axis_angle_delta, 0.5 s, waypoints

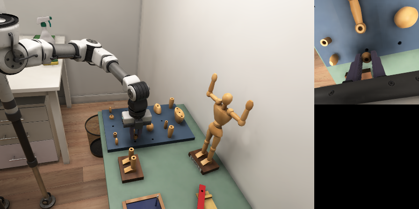R 665 -26 816, 0 0 -100, 99 16 0, 20. Base. Camera 600 -674 1457, 17 80 -58, 99 -13 11

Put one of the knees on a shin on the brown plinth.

position: -1.5 -7.9 7.3; rotation: 0.80 0.30 -0.51 0.1; gripper: 0.0
base: 0.0 0.0 0.0
